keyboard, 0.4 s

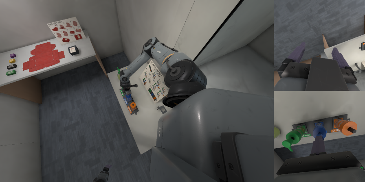R -92 875 364, 0 100 0, 43 0 -90, 0. L -194 759 -262, 0 100 0, 18 0 98, 94. Base. Head -80 66. Camera 1072, 0 91 41, 100 0 0

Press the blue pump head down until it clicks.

R> a3 r10 w1 z4
